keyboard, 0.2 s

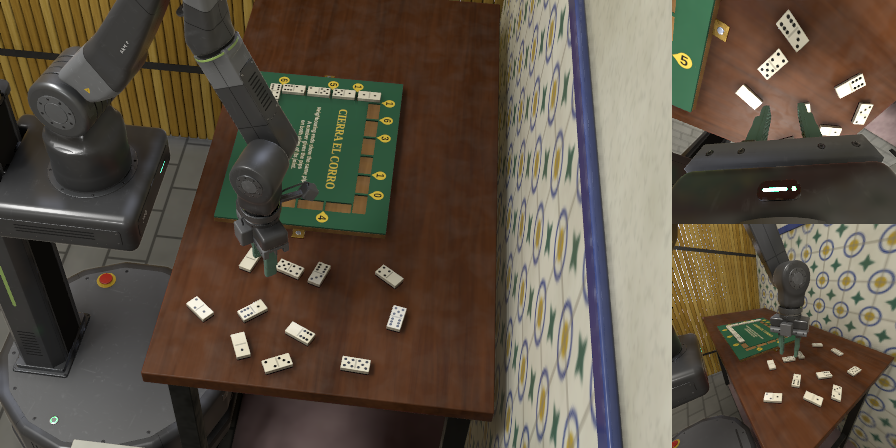R -108 1291 1051, 0 100 1, 48 1 -88, 38. Base. Camera 1373, 1 75 66, 100 -1 0

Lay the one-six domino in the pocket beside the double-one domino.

> a12 f14 s32 q3
